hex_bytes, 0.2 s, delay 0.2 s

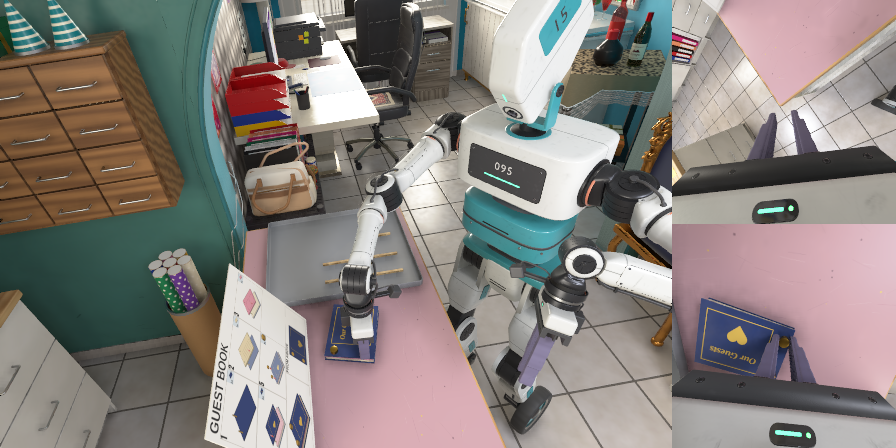R -26 879 590, 0 100 0, 5 0 -100, 19. L 295 753 430, -29 91 -28, 34 38 86, 27. Base. Camera 917, -7 62 78, 99 11 0

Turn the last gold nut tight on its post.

7FC7FF800802803CE1E76800800800800800800C95800800800
